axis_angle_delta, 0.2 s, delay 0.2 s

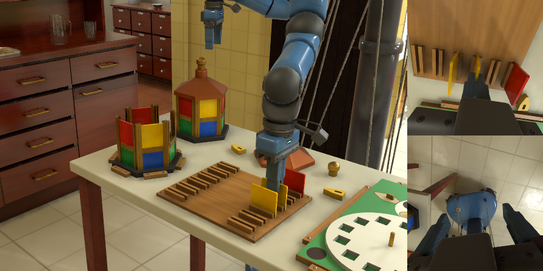R 449 -105 205, 0 0 -100, 0 -100 0, 94. L 86 627 54, 0 0 -100, -39 -92 0, 3. Base. Camera -34 1514 526, 28 -88 -38, -95 -31 1

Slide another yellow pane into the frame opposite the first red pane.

right position: 0.0 0.0 0.0
left position: 0.4 -0.3 3.1; rotation: -0.45 0.22 0.87 0.1; gripper: 0.0
base: 0.0 0.0 0.0
